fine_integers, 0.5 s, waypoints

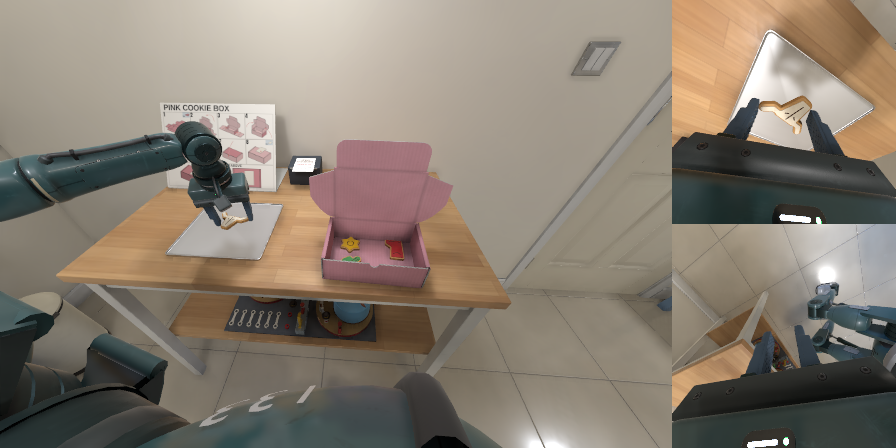R 314 -364 172, 1 9 -100, -100 1 -1, 30. L 448 413 96, 18 12 -98, -55 83 0, 67. Base. Head 19 40. Camera 110 27 449, 73 24 -64, 32 -95 0
31401,-36367,17241,-21596,21770,842,3017,44772,41291,9616,-8514,28111,903,6716,0,0,0,3243,6995

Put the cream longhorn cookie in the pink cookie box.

31399,-36384,17225,-21597,21773,846,3017,45975,21785,12539,-5707,28793,645,6423,2,-19,4,3235,6997
